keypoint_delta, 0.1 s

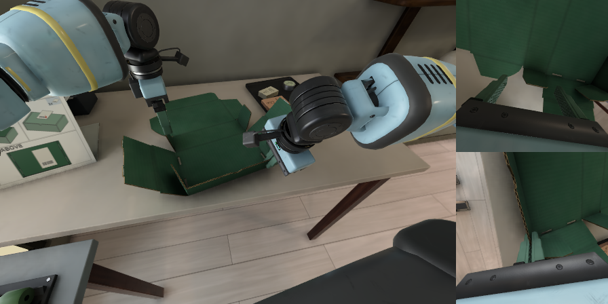R 106 348 278, -12 95 30, -37 -32 87, 2. L -175 294 389, 0 100 0, 40 0 -92, 96. Base. Head -17 48. Camera 394, 0 74 67, 100 0 0

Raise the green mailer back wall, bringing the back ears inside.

R493498513510504484512510477 L500518498 B500500500 E500499
